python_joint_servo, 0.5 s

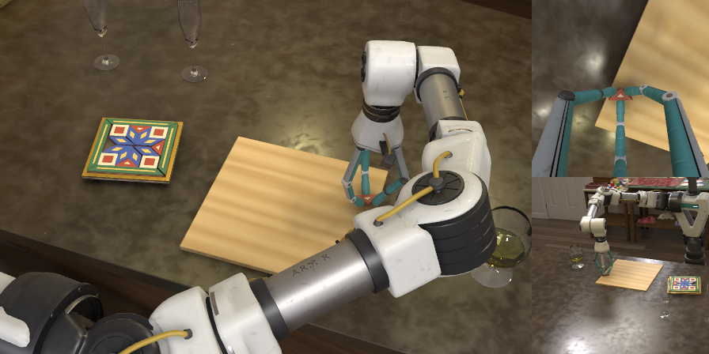R joints 125 48 -124 75 -71 80 112, 655 -316 848, 0 0 -100, 2 100 0, 16, tips 0 -14 199, 13 7 200, -12 7 200. Torso joints 212. Base. Camera -238 -502 1820, 64 28 -72, 40 -92 0
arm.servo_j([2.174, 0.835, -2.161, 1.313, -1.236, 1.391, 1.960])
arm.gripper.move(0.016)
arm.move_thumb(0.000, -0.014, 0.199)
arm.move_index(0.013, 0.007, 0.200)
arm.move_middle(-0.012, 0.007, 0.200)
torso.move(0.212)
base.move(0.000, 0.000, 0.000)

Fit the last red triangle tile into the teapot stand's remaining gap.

arm.servo_j([2.210, 0.797, -2.139, 1.348, -1.217, 1.426, 1.951])
arm.gripper.move(0.001)
arm.move_thumb(0.000, -0.011, 0.198)
arm.move_index(0.008, 0.005, 0.198)
arm.move_middle(-0.008, 0.005, 0.199)
